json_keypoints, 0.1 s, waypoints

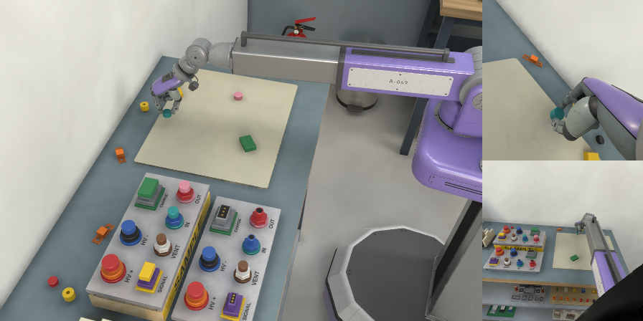R 884 180 57, 0 0 -100, 92 39 0, 5, tips 16 28 122, 16 63 122, 7 32 77, -8 29 70, -16 30 61. Base. Camera 230 1204 1086, 25 -64 -72, -93 -38 1
{"arm": {"points": [883.6, 179.8, 177.4, 872.6, 175.2, 57.3, 895.4, 184.9, 57.4], "thumb": [15.6, 28.0, 121.8], "index": [16.1, 63.3, 122.4], "middle": [6.8, 32.4, 76.9], "ring": [-7.9, 28.6, 70.1], "little": [-16.1, 30.1, 60.7]}, "base": [0.0, 0.0, 0.000]}

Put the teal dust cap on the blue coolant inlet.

{"arm": {"points": [810.0, 239.7, 200.6, 802.7, 236.7, 80.5, 821.0, 244.6, 80.8], "thumb": [17.2, 41.7, 117.6], "index": [17.4, 51.6, 119.6], "middle": [6.8, 31.4, 72.9], "ring": [-7.9, 27.6, 66.1], "little": [-15.9, 30.1, 59.1]}, "base": [-0.1, 0.0, 0.000]}
